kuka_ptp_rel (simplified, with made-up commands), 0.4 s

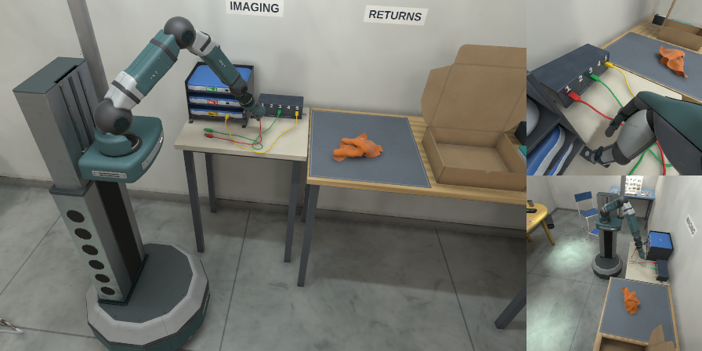R joints -50 47 97 7 57, 437 499 865, -31 41 -86, 95 8 -31, 20, tips 20 5 125, 20 41 116, 5 40 64. Torso joints 648. Base. Camera 628 -952 1740, -7 77 -64, 99 11 2

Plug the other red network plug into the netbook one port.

PTP_REL {A1 -1.23, A2 -7.47, A3 12.14, A4 0.22, A5 -22.94}
GRIP(19.3)
SET_thumb({thumb_x -0.3, thumb_y 1.9, thumb_z -0.8})
